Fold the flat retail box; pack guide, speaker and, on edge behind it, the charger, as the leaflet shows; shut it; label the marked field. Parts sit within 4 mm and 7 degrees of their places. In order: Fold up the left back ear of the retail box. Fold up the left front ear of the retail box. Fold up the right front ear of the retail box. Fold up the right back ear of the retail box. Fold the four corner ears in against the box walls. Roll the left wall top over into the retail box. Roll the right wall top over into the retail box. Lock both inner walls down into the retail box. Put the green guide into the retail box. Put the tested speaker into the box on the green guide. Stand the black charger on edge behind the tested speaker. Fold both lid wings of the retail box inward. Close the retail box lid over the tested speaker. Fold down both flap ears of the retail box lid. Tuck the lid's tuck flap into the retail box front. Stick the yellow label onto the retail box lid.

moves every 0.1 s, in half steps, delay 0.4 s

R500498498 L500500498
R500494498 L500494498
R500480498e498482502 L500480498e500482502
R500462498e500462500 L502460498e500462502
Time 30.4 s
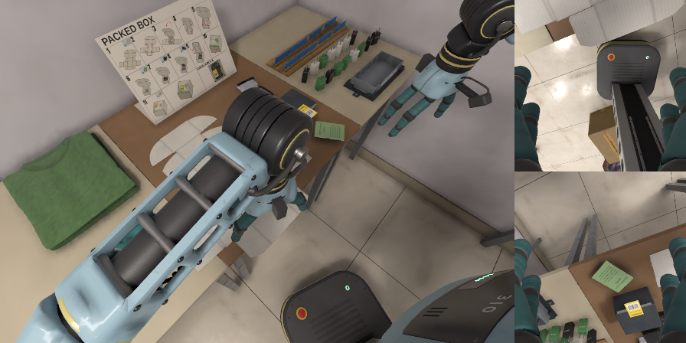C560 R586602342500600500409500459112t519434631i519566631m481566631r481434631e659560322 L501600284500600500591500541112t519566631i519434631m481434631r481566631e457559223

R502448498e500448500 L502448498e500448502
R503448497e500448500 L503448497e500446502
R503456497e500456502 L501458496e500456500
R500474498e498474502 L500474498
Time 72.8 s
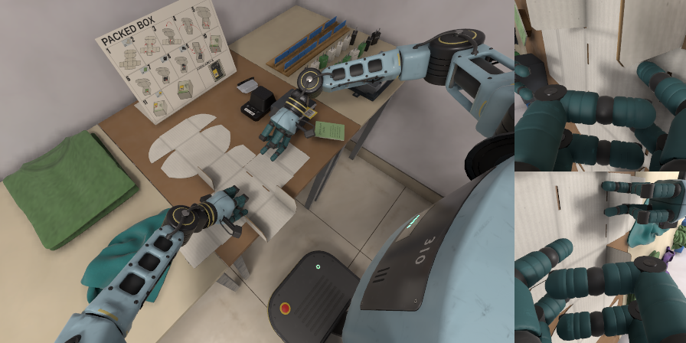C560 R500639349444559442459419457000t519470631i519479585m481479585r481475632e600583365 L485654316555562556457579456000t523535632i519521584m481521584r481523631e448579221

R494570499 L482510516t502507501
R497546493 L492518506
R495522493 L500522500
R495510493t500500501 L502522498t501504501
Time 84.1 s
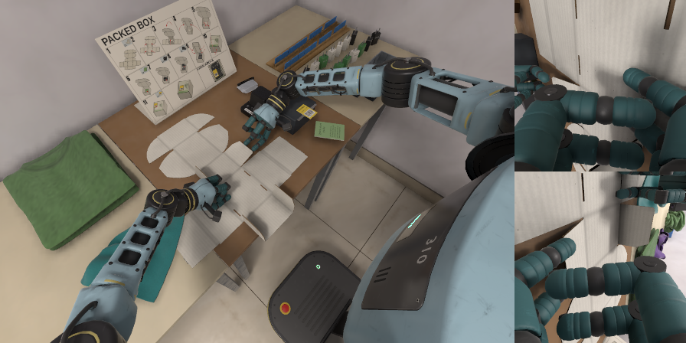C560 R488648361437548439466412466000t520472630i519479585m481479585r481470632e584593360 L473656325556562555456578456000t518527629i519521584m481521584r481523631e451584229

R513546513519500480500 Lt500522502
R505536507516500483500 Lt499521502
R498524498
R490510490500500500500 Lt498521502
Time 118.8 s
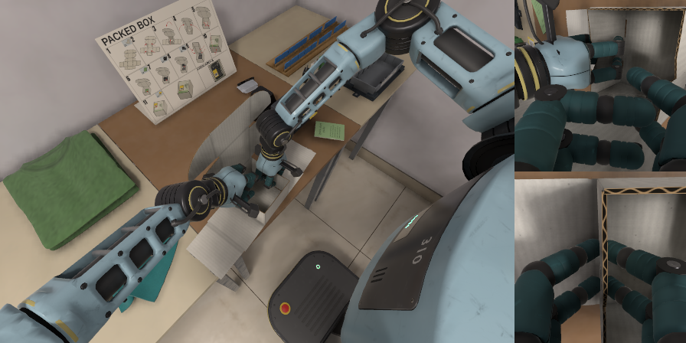C560 R506657332494600493440491421000t518494631i519507627m481508628r481494628e567558358 L492628315544570556457571444000t519530631i519522585m481522585r481530631e449552220

hold
hold
R504504501493500505500 L477496466502500498500
R504504501485500511500 L451492434505500497500
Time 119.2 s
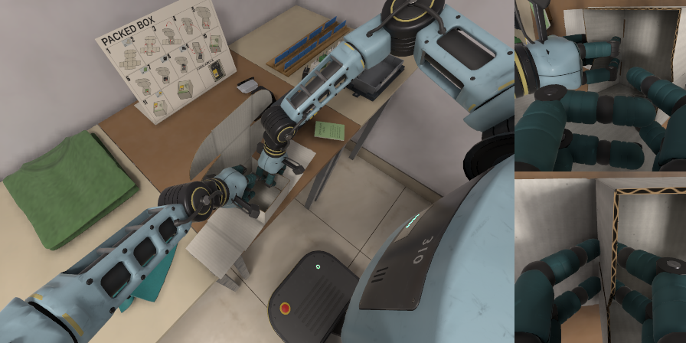C560 R506657332493599491440488421000t518494631i519507627m481508628r481494628e569559360 L492628315544570556457571444000t519530631i519522585m481522585r481530631e449552221

R506502501478502516500 L432494409507500495500
R506502501475500519500 L430500402507500495500
R505502503473500521500 L429512404e521562371
R507502506475500521500 L431522407503500497500
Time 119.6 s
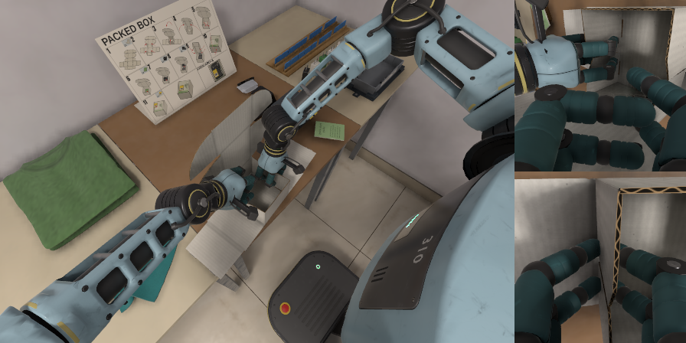C560 R506657332490599487440484422000t518494631i519507627m481508628r481495628e571560361 L489628311544569557457572445000t519530631i519522585m481522585r481530631e448554213

R507500506478500518500 L429532406
R505500503482500514500 L431536407502500498500
R504500501485500511500 L431538407502500498500
R502500500490500508500 L436542412
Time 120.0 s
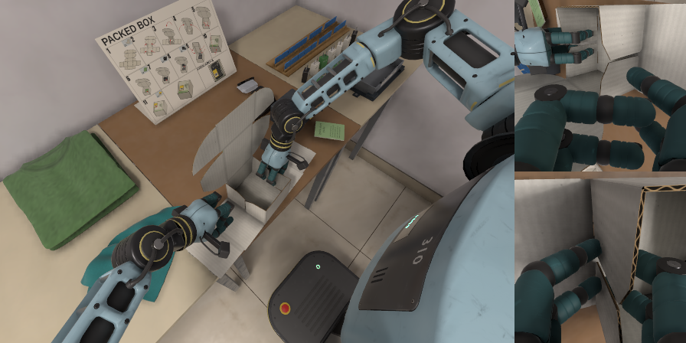C560 R506657332481595475442468425000t518494631i519508628m481508628r481495628e579563364 L478628296545566560459575448000t519530631i519522585m481522585r481530631e450561195

R502500500 L450558429500502498500
L466576451
L483590476
L494590490
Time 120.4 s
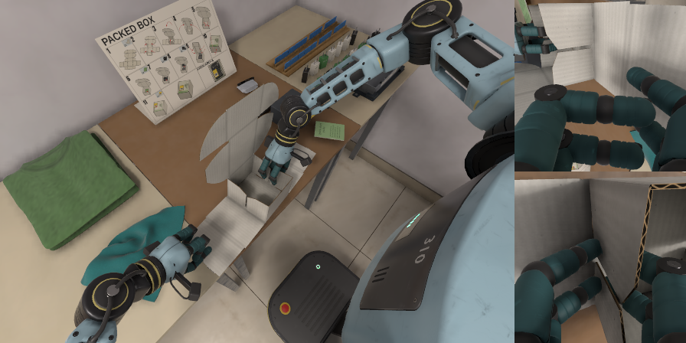C560 R507657333473589464446455429000t518494631i519508628m481508628r481495628e586568365 L464635278546565561460576449000t519530631i519522585m481522585r481530631e457569177

R502500500 L501564496
L502532498
hold
hold
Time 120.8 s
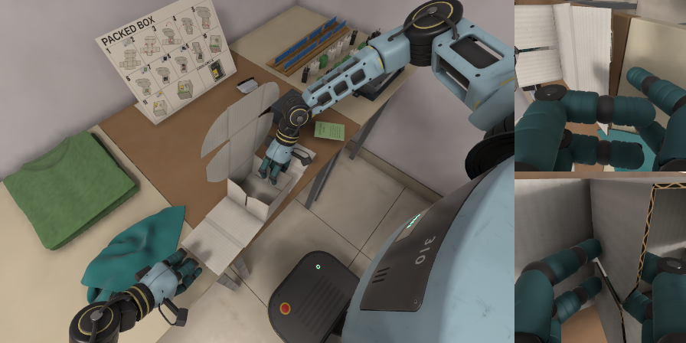C560 R507657333472589464446455429000t518494631i519508628m481508628r481495628e587569366 L459650272548564561461577450000t519530631i519522585m481522585r481530631e456571180

hold
R500500498505500497500 L505500505
R501500496510500494500 L510500510
R501500496510500492500 L515500516
R500502498510500494500 L518498518
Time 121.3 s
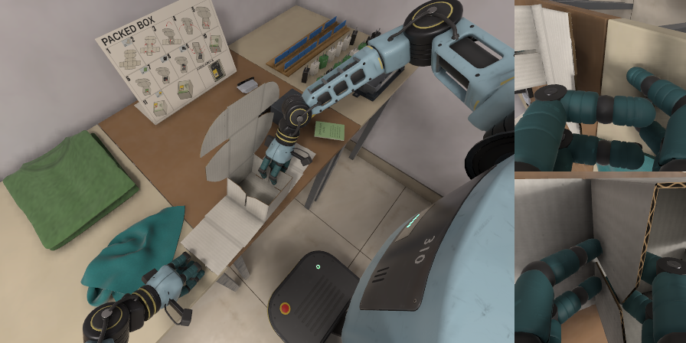C560 R507657333472589464446454429000t518494631i519508628m481508628r481495628e587569366 L459654272547564560460577449000t519530631i519522585m481522585r481530631e455572181

R500500498508500494500 L520498521
R500500498510500492500 L519496523
R499502496518500486500 L518494522502498498500
R499504494527500479500 L516488520505498497500
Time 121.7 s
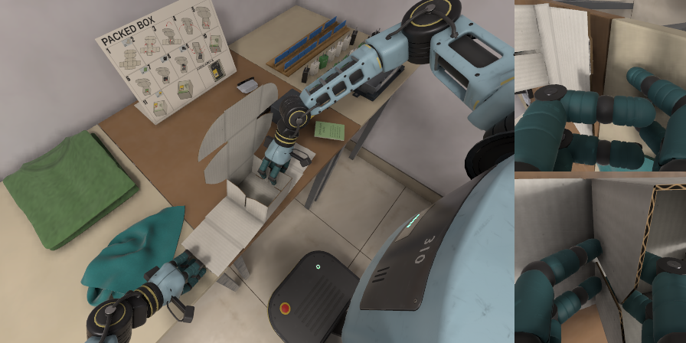C560 R506657333476592468444460427000t518494631i519508628m481508628r481495628e584566365 L460654274547564560460577449000t519530631i519522585m481522585r481530631e454573183

R497502493534500475500 L513476513505500495500
R497504493537500471500 L512462511507500495500
R499504496539500472500 L512446511510500494500
R499504496539500472500 L515432516510500494500
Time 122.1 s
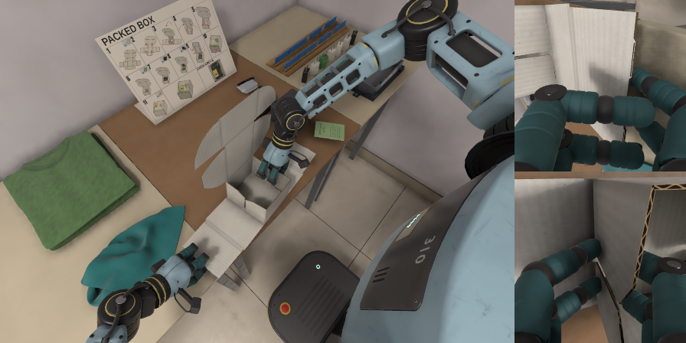C560 R506657333480594474443467425000t518495631i519508628m481508628r481495628e580564364 L463654277547564561460577449000t519530631i519522585m481522585r481530631e454573184

R499504496537500471500 L519420525508500494500
R499506496535500473500 L526414532505500495500
R498504498527502479500 L535414545
R500504498520500484500 L543416553
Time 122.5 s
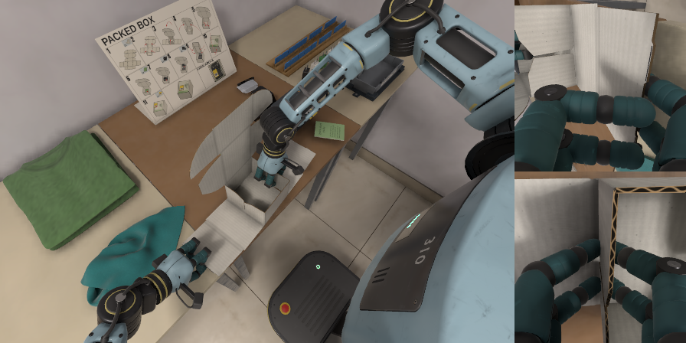C560 R506657332496600495439493421000t518495630i519508627m481508628r481495628e567558358 L465648280548560563463580452000t519530631i519522585m481522585r481530631e454572183

R502504498512500490500 L550424560498502502500
L554434568495502503500
R502504500e495504495 L558446572492500506500e473464566
Re495498493 L559458575492500506500r500500499e472458580
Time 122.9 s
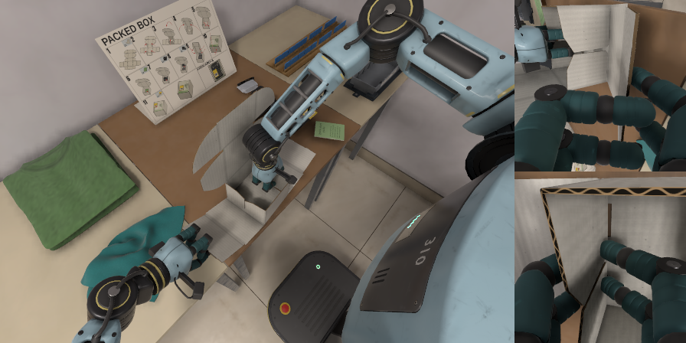C560 R506657332513598517440521423000t518494631i519506627m481507627r481493628e553557349 L470632286550557566466582455000t519530631i519522585m481522585r481530631e455569182

L556470570492500506500
R502504500498500502500 L551484563492500506500
R502504500493500505500 L543496553492500506500
R502504500490500508500t500498500 L537510543492500506500i500499501m500499502r500498500
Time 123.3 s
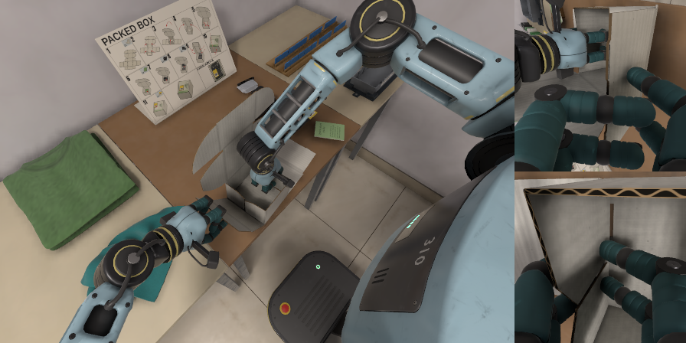C560 R506657332516596521441527424000t518494631i519506626m481507627r481493628e551557347 L479621298549560563463580452000t519530631i519522585m481522585r481530631e450563193

R502506500485500511500 L536524541492500506500t500498500i500497506m500498507r500497501
R503506503483500513500t501499499m500493497 L532536538492500506500t500497499i500496510m500496510r500496501
R505502503478500518500t501504498i500492497 L521532525494498507500i500499503m500499503r500499500
R506502501472500522500t501509496i500495497r500512494 L515532514495498505500i500501499m500500499r500501500
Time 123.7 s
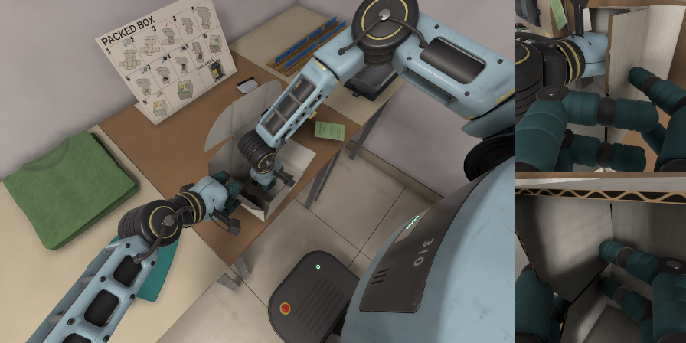C560 R506657332515597519441524423000t518494631i519506626m481506627r481492629e552556348 L486617307547565560460576449000t519531631i519522581m481522581r481531630e448557203

R506502499468500524500t500513495m500492496 L514532511t500501500m500501497r500504500
R506502501468500522500e570532544 L510532508t500502501m500501498r500505501
R506504501478500516500 L507522506r500505501
Rt499504500 L503512503t500502501
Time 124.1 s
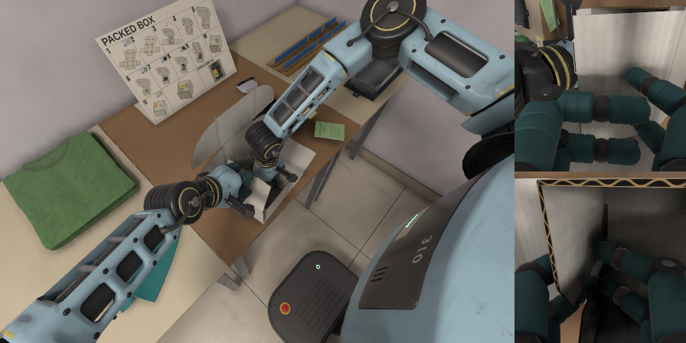C560 R506658332507599509440511421000t519488631i519501625m481506627r481492629e558556352 L491622313544569557457572445000t519528630i519519587m481520588r481528631e448553214

Rt499505500i500491495r500510495 Lt500502501
Rt499507499i500490495 Lr500502500
Rt499509497 Lr500500499
Rt500511495 Lt500501500r500498500
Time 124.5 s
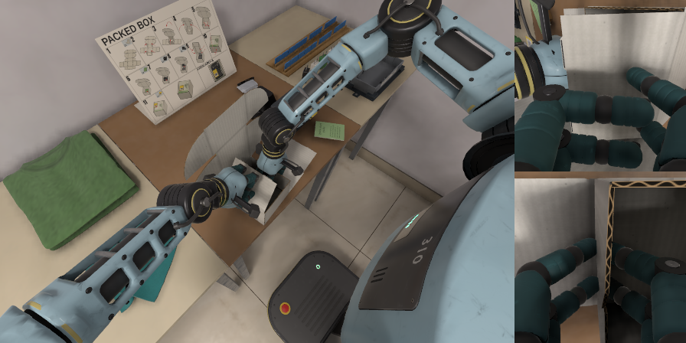C560 R506657332494600492440490421000t519492631i519505626m481506627r481493628e569560359 L492628315543571556457571444000t519529631i519521585m481521585r481531631e448554219

Rt500512493 L504500501t500501499
R502502498498500502500 Lt500493499i500493521m500493521r500494500
R504502499495500503500 Lt500488500i500462546m500462546r500488500
R504502501493500505500 L502502498t500488500r500488500
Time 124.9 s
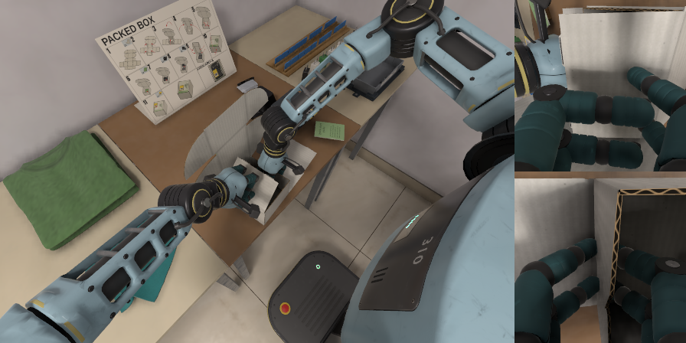C560 R506657332493599491440489421000t518492632i519506626m481507627r481493628e570560360 L492628315543571556457571444000t519530632i519521585m481521585r481532631e448554220

L502504498t500497499i500473525m500473525r500492498
R504502501 L501506496t500488495i500503501m500503501r500479492
L499508496t500482491i500524487m500524487r500471485
R502502498 L497508495t500486494i500521488m500521488r500478489
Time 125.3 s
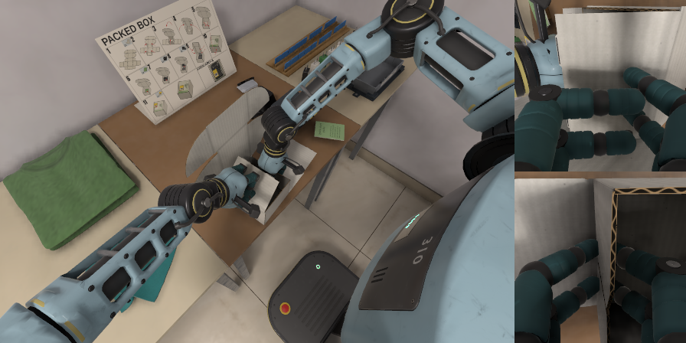C560 R506657332492599490440488421000t518493631i519506627m481507627r481493628e570560360 L492628315543571556457571444000t519524631i519515605m481514605r481527631e448554220

L499506496t500507504i500485505m500486505r500509505
L499506496i500484506
L499504496
L501504496498500502500t500505502
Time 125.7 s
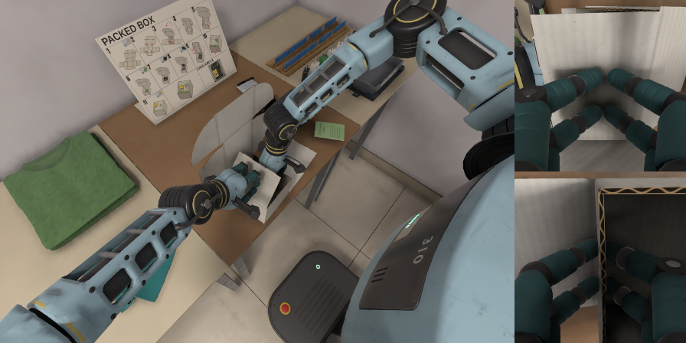C560 R506657333491599488440485422000t518493631i519506626m481506627r481493628e572561361 L492629315543571556457571444000t519510626i519499625m481497626r481508626e448555219

L504502499490500508500t500503502r500504501
L505502503480500516500r500503501
L507500506470500524500
L506500508468500526500r500501500
